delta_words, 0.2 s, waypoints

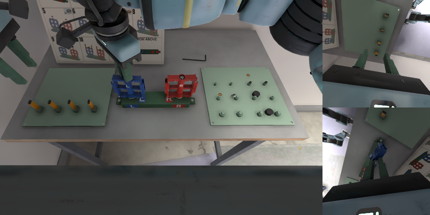R -94 308 278, 0 100 0, -64 0 77, 15. L -323 273 258, -1 100 0, 0 0 -100, 45. Base. Head 0 60. Camera 439, 0 87 50, 100 0 0

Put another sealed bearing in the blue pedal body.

R down 1 near 2 close 15 E500500
